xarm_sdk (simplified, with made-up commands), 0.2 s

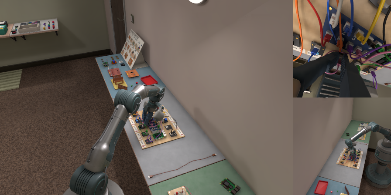R 585 246 41, -43 3 -90, -17 -99 4, 9. Base. Camera -148 -598 1063, 54 61 -58, 73 -68 -3
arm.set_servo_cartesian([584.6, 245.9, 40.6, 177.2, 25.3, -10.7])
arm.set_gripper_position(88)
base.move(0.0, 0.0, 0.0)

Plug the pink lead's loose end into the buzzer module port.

arm.set_servo_cartesian([583.4, 244.5, 38.2, 177.2, 25.3, -10.7])
arm.set_gripper_position(64)
base.move(0.0, -0.2, 0.0)
